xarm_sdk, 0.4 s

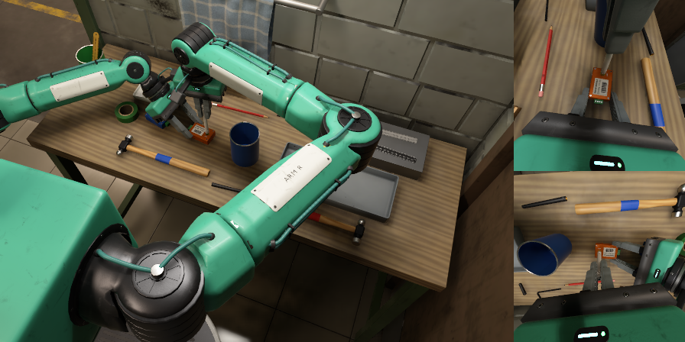R 568 -81 106, -1 0 -100, -7 100 0, 7. L 575 -35 17, -12 -66 -74, -98 18 0, 39. Base. Camera -38 -409 911, 51 16 -85, 31 -95 1
right.set_servo_cartesian([567.8, -81.2, 106.0, 180.0, -0.5, -175.8])
right.set_gripper_position(51)
left.set_servo_cartesian([575.2, -35.0, 17.3, 179.9, -42.5, -100.1])
left.set_gripper_position(300)
base.move(0.0, 0.0, 0.0)

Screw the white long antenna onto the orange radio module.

right.set_servo_cartesian([568.3, -82.1, 105.2, 180.4, 0.0, -227.9])
right.set_gripper_position(0)
left.set_servo_cartesian([574.6, -34.9, 17.4, 180.2, -42.4, -100.5])
left.set_gripper_position(223)
